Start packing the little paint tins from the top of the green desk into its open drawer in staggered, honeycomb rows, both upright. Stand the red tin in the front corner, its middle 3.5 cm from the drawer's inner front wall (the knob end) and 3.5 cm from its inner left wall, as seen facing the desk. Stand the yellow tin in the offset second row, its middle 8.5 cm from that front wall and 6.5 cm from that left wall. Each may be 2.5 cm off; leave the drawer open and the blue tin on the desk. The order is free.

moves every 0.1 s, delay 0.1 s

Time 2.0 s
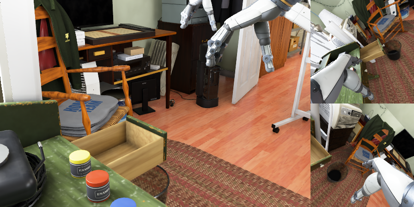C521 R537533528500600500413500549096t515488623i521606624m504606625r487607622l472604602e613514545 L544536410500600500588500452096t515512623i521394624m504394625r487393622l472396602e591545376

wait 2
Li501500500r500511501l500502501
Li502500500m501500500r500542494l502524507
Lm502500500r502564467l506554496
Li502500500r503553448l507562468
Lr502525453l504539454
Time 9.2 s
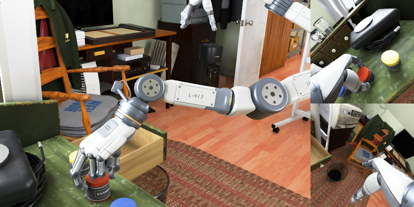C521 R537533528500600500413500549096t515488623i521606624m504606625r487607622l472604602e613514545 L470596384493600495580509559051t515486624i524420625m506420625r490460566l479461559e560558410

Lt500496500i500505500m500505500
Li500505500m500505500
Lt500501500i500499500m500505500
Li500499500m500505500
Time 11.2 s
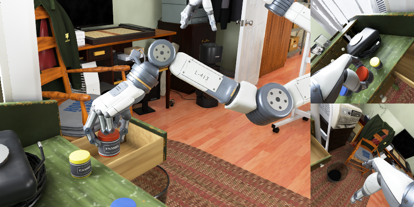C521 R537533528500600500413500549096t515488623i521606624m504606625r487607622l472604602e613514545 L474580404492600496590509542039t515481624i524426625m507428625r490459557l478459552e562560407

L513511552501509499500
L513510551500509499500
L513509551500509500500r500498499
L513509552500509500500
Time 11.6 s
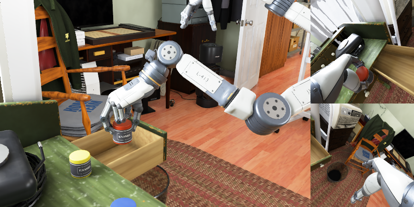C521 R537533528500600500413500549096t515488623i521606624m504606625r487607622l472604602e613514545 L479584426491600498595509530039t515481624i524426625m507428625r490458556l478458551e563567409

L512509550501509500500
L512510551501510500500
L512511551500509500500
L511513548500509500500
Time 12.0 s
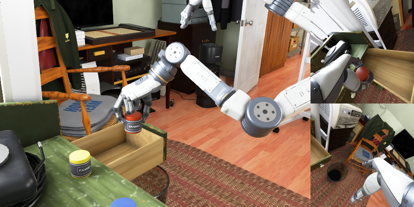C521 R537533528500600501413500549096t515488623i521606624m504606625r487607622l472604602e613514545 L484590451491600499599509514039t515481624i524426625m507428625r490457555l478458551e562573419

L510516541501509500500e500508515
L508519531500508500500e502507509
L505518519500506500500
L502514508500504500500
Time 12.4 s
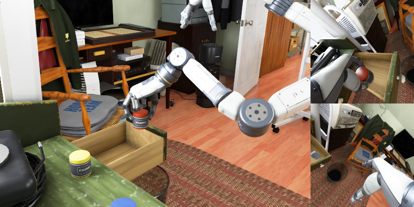C521 R537533528500600501413500549096t515488623i521606624m504606625r487607622l472604602e613514545 L487596467491600500600509503039t515481624i524426625m507428625r490457555l478458551e562575423

L500507502501503500500t503479495m499510497
hold
L500500499500500500500
hold
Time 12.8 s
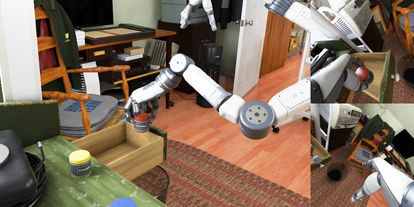C521 R537533528500600500413500549096t515488623i521606624m504606625r487607622l472604602e613514545 L488600469491600501600509499039t515481624i524426625m506428625r490457555l478458551e563577423

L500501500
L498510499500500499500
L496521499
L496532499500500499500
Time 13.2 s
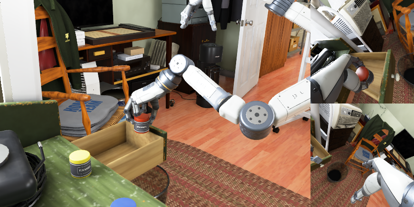C521 R537533528500600500413500549096t515488623i521606624m504606625r487607622l472604602e613514545 L488602469491600501600509499039t516481624i524426625m506428625r490457555l478458551e563577424

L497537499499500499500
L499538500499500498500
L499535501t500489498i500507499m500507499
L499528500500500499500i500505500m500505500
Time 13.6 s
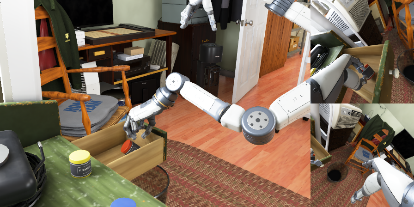C521 R537533528500600500413500549096t515488623i521606624m504606625r487607622l472604602e613514545 L487616468494600500600506499011t518463620i523436623m506437622r490457555l478458551e565581425

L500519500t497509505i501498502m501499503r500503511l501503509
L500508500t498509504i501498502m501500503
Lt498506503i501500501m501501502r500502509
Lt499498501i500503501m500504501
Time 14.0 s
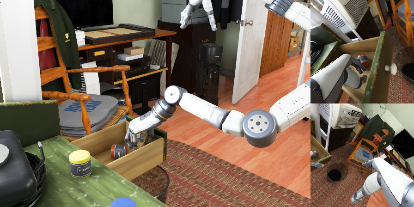C521 R537533528500600500413500549096t515488623i521606624m504606625r487607622l472604602e613514545 L486625468495600500600505499013t516466623i524437625m506439625r490460563l479461557e567584426

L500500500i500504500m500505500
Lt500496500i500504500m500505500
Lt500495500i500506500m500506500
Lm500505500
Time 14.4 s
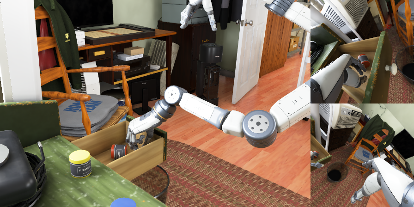C521 R537533528500600500413500549096t515488623i521606624m504606625r487607622l472604602e613514545 L486625468495600500600505499007t515464624i524440625m507444625r490460566l479461560e567584426

Lt500502500i500499500m500497500
L500495500t500518500i500484500m500482500
L500488500500500499500t500530500i501473500m500468500
L496483500t500530500i499476500
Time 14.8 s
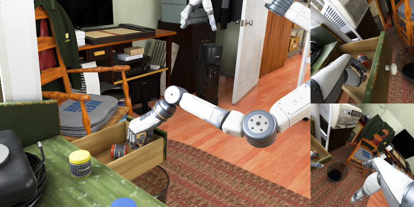C521 R537533528500600500413500549096t515488623i521606624m504606625r487607622l472604602e613514545 L487624468495600500600505499009t515465624i524440626m507442625r490460566l479461560e567584426

L492484501500500499500i499481500m500480500
L488487503500500498500
L484490503m500495500
L482493503500501499500
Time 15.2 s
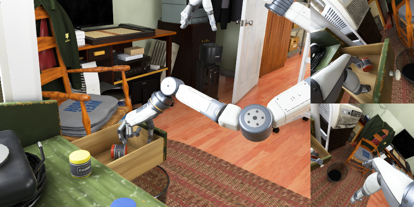C521 R537533528500600500413500549096t515488623i521606624m504606625r487607622l472604602e613514545 L483618469497600500600503499066t515494625i523413626m507413626r490460566l479461560e564580428

L481495504
L480496504500500499500
L480497504
L483498503
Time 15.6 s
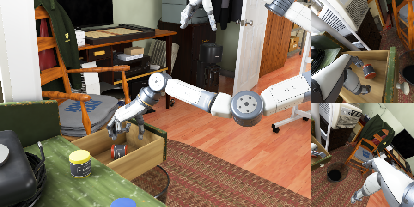C521 R537533528500600501413500549096t515488623i521606624m504606625r487607622l472604602e613514545 L475616470499600500600501498069t515495624i523412626m507411626r490460566l479461560e559573437

L487499502500500500500
L493500501
hold
L499500499
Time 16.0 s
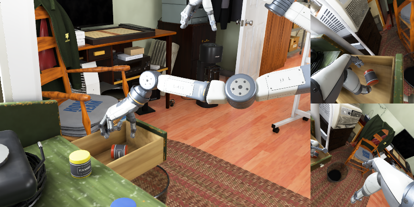C521 R537533528500600500413500549096t515488623i521606624m504606625r487607622l472604602e613514545 L470615471500600500600500498069t515495624i523412626m507411626r490460566l479461560e557565445

hold
hold
hold
R500502500 L500500500
R500505500e500505500 Le499502500
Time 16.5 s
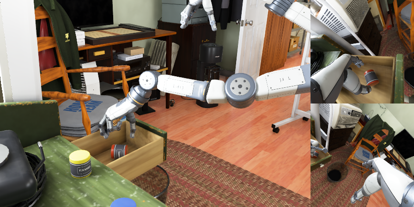C521 R537533528500600500413500549096t515488623i521606624m504606625r487607622l472604602e613514545 L469615471500600500600500498069t515495624i523412626m507411626r490460566l479461560e557565445

R500510500e500510499 L500499500e499506499
R500513500e500514499 Le498510497
R500515500e500516499 Le498512497
R500517500e500518499 Le498513498
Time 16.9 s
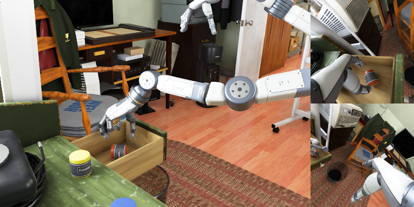C521 R537537528500600500413500549096t515488623i521606624m504606625r487607622l472604602e613517545 L469615471500600500600500498069t515495624i523412626m507411626r490460566l479461560e557567444

R500518500e500519499 Le498512499
R500519500e500519500 Le498512499
R500517500e500517500 L501500500e498511499
R500515500e500515500 Le498509500
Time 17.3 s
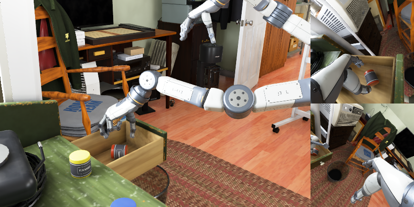C521 R537545528500600500413500549096t515488623i521606624m504606625r487607622l472604602e613526545 L469615471500600500600500498069t515495624i523412626m507411626r490460566l479461560e556573443

R500512500e500512500 L500500499e498506500
R500509500e500508500 L500501499e499504500
Re501504499 Le500503501
hold
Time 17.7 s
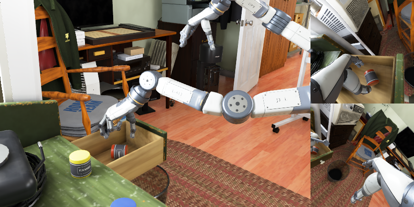C521 R537550528500600500413500549096t515488623i521606624m504606625r487607622l472604602e613531545 L469615471500600500600500498069t515495624i523412626m507411626r490460566l479461560e555576443

hold
hold
hold
L501510501499500500500t500495500i500502500m500505500
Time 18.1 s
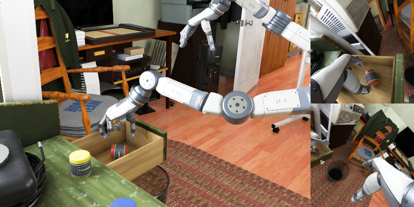C521 R537550528500600500413500549096t515488623i521606624m504606625r487607622l472604602e613531545 L469615471500600501600500498069t515495624i523412626m507411626r490460566l479461560e555577443

L502519501
L501523501t500496500
L500522500500501500500t500495500i500503500m500505500
L500518500m500506500
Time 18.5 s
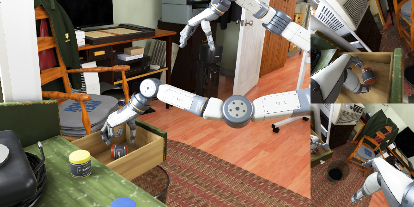C521 R537550528500600500413500549096t515488623i521606624m504606625r487607622l472604602e613531545 L470622471500600499600500498061t515491624i523413626m507416626r490460566l479461560e556580443

L500514500t500496500
Lt500496500i501503500m500506500
L500503500t500496500m500506500
Lt500496500i500503500m500506500
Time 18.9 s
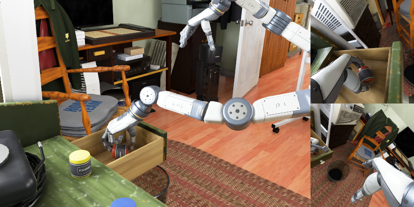C521 R537550528500600500413500549096t515488623i521606624m504606625r487607622l472604602e613531545 L470627471500600499600500497052t515486624i524417626m507422626r490460566l479461560e557582444

Lt500501500i500504499m500500499
Li500504500
Li500505500
Li500505500
Li500506500
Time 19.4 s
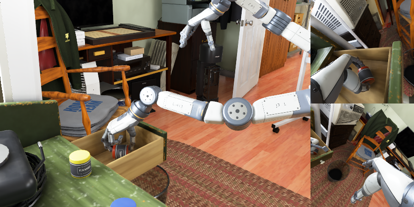C521 R537550528500600500413500549096t515488623i521606624m504606625r487607622l472604602e613531545 L470627471500600499600500497050t515488625i524422626m507422625r490460566l479461560e557582444

Lt500498500i500501500
Lt501490499i499503499m500504499r500500499l500500499
L500498500t501482498i499506499m499508499r500500497l501500497
L500490500t501478496i499510498m499509498
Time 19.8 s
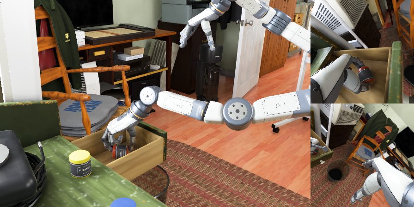C521 R537550528500600500413500549096t515488623i521606624m504606625r487607622l472604602e613531545 L470627471500600499600500497048t515486624i524424625m507423625r490460566l479461559e557582444

L500479500t501480497i499511498r500500497
L500468500t501479496i499513498m500511497r500500497l501500497
L500459500
L502452498499498505500r500500497
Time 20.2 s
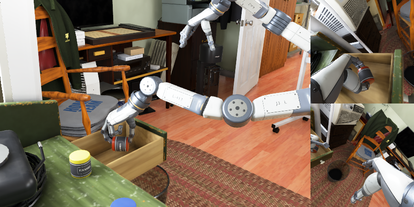C521 R537550528500600500413500549096t515488623i521606624m504606625r487607622l472604602e613531545 L470617471500600500600500498046t515485624i524424625m506424625r490460562l479461556e556579443

L504450493498496511500i499512498r500500497l500500498e498500480
L507457481498495514500
L510464469498494515500
L512476459498494514500r500499498l500499498
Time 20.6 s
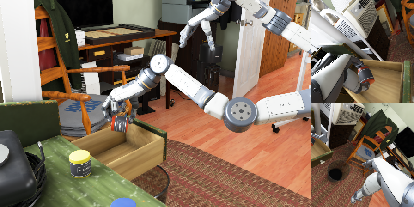C521 R537550528500600500413500549096t515488623i521606624m504606625r487607622l472604602e613531545 L471597465483598496598517503046t515485624i524425626m506424625r490460559l479461553e555578435

L513486453498494514500
L514493449498495514500
L514496448497495514500
L514497448497494515500r500499499l500499499
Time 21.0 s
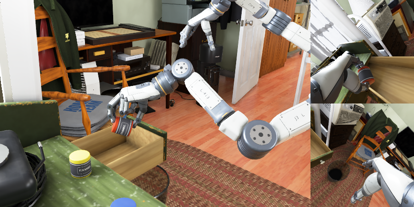C521 R537550528500600500413500549096t515488623i521606624m504606625r487607622l472604602e613531545 L477590445463592490592538510046t515485624i524425626m506424625r490459557l479460552e561586415

L514497449498494515500e530494447
L513497450498494514500
L512497450498494514500r499499499l500499500e534470451
L508499453498494513500e530447458
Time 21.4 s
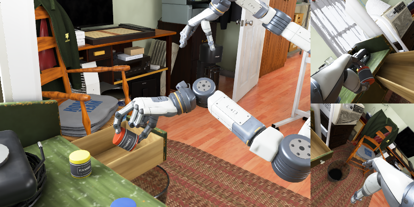C521 R537550528500600500413500549096t515488623i521606624m504606625r487607622l472604602e613531545 L482588423444581483580558515046t515485624i524425626m506424625r490458556l478459551e575584392

L505501455498495512500e524428470
L500504453498495513500e517436485
L495506452498494514500
L491507455499494514500
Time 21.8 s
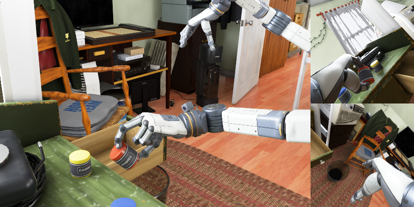C521 R537550528500600500413500549096t515488623i521606624m504606625r487607622l472604602e613531545 L484588403430567475565574517046t515485624i524425626m506425625r490458556l478458551e586559379

L489509465499495512500
L490507475499496511500
L492505484499496509500
L496502491499497506500
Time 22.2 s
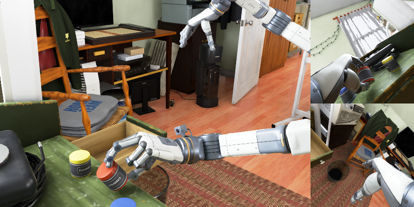C521 R537550528500600500413500549096t515488623i521606624m504606625r487607622l472604602e613531545 L479591389421553469550584519046t515485624i524425626m506425625r490458556l478458551e586560379

hold
hold
L500500500
L499503499500500501500
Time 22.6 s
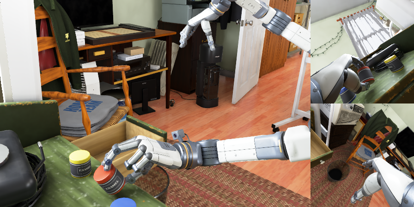C521 R537550528500600500413500549096t515488623i521606624m504606625r487607622l472604602e613531545 L479591387420550467547586519046t515485624i524425626m506425625r490458556l478458551e585564379

L498506498499500502500
L498507498499499502500
L498507498500499502500
L499504498500500502500
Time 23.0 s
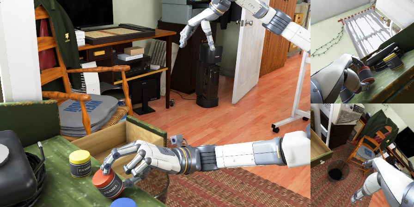C521 R537550528500600500413500549096t515488623i521606624m504606625r487607622l472604602e613531545 L478594386419548466545588518046t515485624i524425626m506425625r490458556l478458551e585567380

L499503498t502484498i499508499m500507498r500499500
L500502499t501495500i500503500m500503500r500499500
Lt500501500i500499500m500499500r500501500
L500501500500500500500t500503500i500497500m500497500r500501500
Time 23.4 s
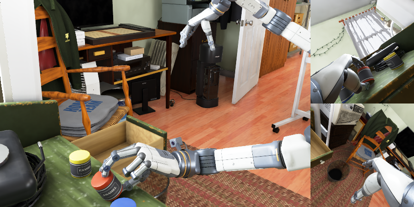C521 R537550528500600500413500549096t515488623i521606624m504606625r487607622l472604602e613531545 L478595386418547466543588518047t515486624i524424626m507424625r490457556l478458551e584569380

Lt500505500i500495500m500495500
L500501500
hold
hold
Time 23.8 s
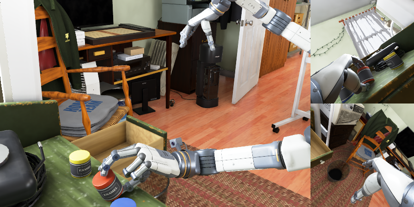C521 R537550528500600500413500549096t515488623i521606624m504606625r487607622l472604602e613531545 L478595386418547466543588518055t515489624i524419626m507419625r490458556l478458551e584569380

Lt500503500
L502500501
L505500502t500504500
L507500502
L507500502
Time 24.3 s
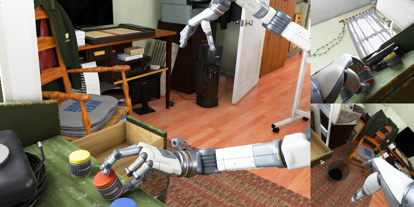C521 R537550528500600500413500549096t515488623i521606624m504606625r487607622l472604602e613531545 L479595386418547466543588518056t515490625i524419626m507419625r490458556l478458551e585568380

L507501503t500504499
L507501503
L508501503
L507501503
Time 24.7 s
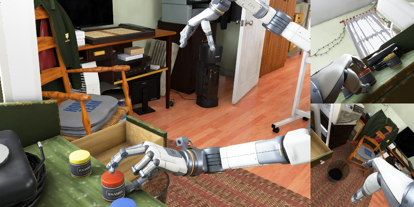C521 R537550528500600500413500549096t515488623i521606624m504606625r487607622l472604602e613531545 L482595387418547466543588518056t515490624i524419626m507419625r490458556l478458551e585565379

hold
L501501500t500505500
hold
hold
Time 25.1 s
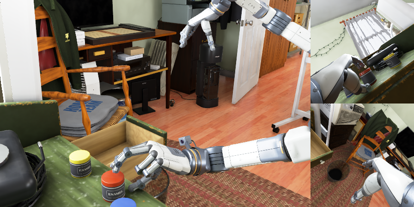C521 R537550528500600500413500549096t515488623i521606624m504606625r487607622l472604602e613531545 L483595388418547466543588518056t515490624i524419626m507419625r490458556l478458551e585563379

hold
L500500500
L500499501500500499500t499505501
L499497501500499498500
L498494501500499498500
L498492501500500498500t499504500
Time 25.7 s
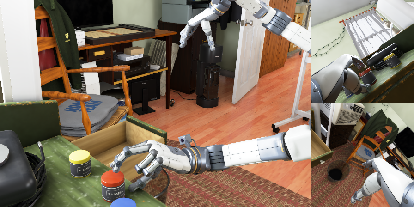C521 R537550528500600500413500549096t515488623i521606624m504606625r487607622l472604602e613531545 L483594388420548466545588519059t515493625i524419626m507419625r490458556l478458551e585562379

L498490501501500497500t500498500i500498500m500499500r500500501l500501501e503496498
L499490501501500496500t500495500r500502503l500500503e504497497
L500489501501500496500t501494500i500499500r500501506l500501504e504496497
L500489500501499496500r500501504l501503504e505494497
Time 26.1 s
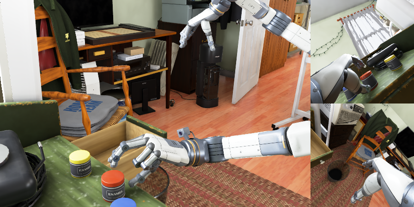C521 R537550528500600500413500549096t515488623i521606624m504606625r487607622l472604602e613531545 L483591389422552466548585520060t514493625i524418626m507418625r490459557l478459552e587560378

L501491500501500496500r500500503l501502505e505498496
L502491500502501496500r500500502l500500503e506499496
L502491501502501496500r500500502l500500503
L502493501502500497500r500500502
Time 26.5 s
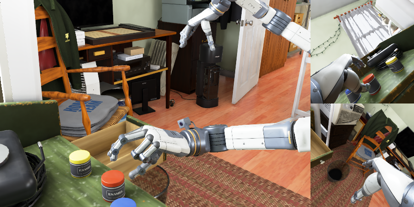C521 R537550528500600500413500549096t515488623i521606624m504606625r487607622l472604602e613531545 L484587388425558467553582522057t515489625i524418626m507418625r490460562l478461557e589559377

L502494501502501497500r500500502e504500497
L502495500r500500502l501500501e505501497
L501496500501501498500r500500502e503502498
L501499501e502500499
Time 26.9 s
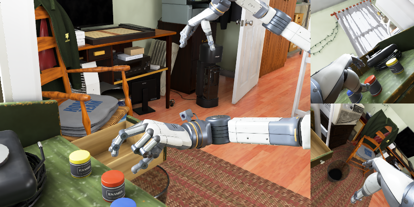C521 R537550528500600500413500549096t515488623i521606624m504606625r487607622l472604602e613531545 L485584388428562469557579524056t515489625i524418626m507418625r490460565l478461559e591559376

hold
hold
hold
L498499498502500494500t500505500i500494500m500494500
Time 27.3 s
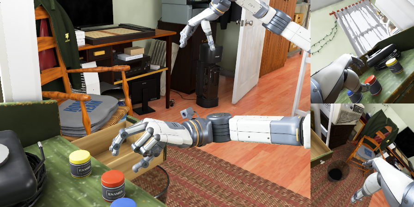C521 R537550528500600500413500549096t515488623i521606624m504606625r487607622l472604602e613531545 L485584389428563470558578524056t515489625i524418626m507418625r490460566l479461560e591558376

L496498497505500488500
L495497497506500485500
L494498497506500484500
L493498497506500483500
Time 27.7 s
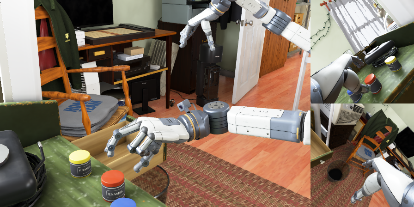C521 R537550528500600500413500549096t515488623i521606624m504606625r487607622l472604602e613531545 L484584388438574474568567529066t515493625i524412626m507412625r490460566l479461560e591558376

L492498497506500483500
L493499497506501483500
L493499496506501483500
L492498496506500483500
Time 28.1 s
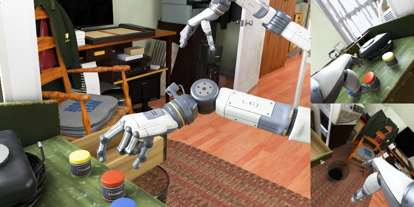C521 R537550528500600500413500549096t515488623i521606624m504606625r487607622l472604602e613531545 L482584386459590483583544535067t515494625i524412626m507412625r490460566l479461560e585562379

L492498496506500483500
L492499496506501483500
L492499496506500484500
L493499497505500485500
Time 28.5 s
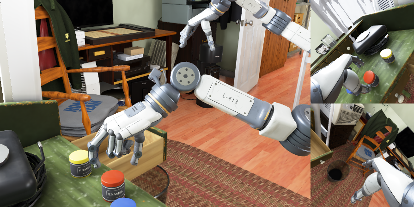C521 R537550528500600501413500549096t515488623i521606624m504606625r487607622l472604602e613531545 L479584385483598494591518538067t515494625i524412626m507412625r490460566l479461560e572565390

L495499497504500488500
L498500498501500493500
hold
hold
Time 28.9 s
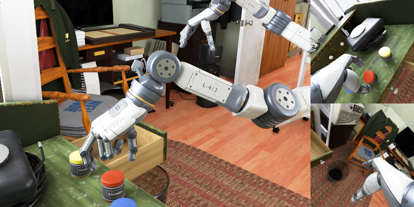C521 R537550528500600500413500549096t515488623i521606624m504606625r487607622l472604602e613531545 L478584385501600501592498538067t515494625i524412626m507412625r490460566l479461560e562558403

hold
L500500499
L500501499t500496500i500503500m499504500
L500510499501500499500
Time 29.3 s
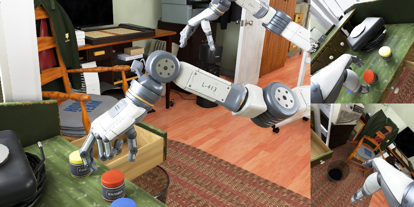C521 R537550528500600500413500549096t515488623i521606624m504606625r487607622l472604602e613531545 L478584385501600500592499538067t515494625i524412626m507412625r490460566l479461560e562558403

L500520500i500503500
L500524500501500498500t500501500i500499500m500501500
L500523500t500496500i499502500m500503500r500500499l500500499
L500519500501500499500t500497500i500503500m500505500r500500501l500501500
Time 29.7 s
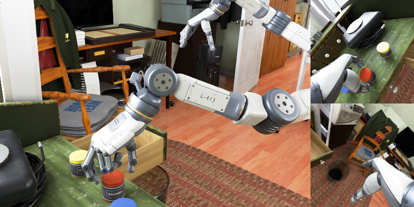C521 R537550528500600500413500549096t515488623i521606624m504606625r487607622l472604602e613531545 L478593384504600501592496538061t515491625i524414626m506416625r490460566l479461560e563563402

L500515499501499499500r500500501
L500507500t500496500i500504500m500505500r500500501
L500502501i500504500m500505500
Lt500496500i500504500m500505500l500499500
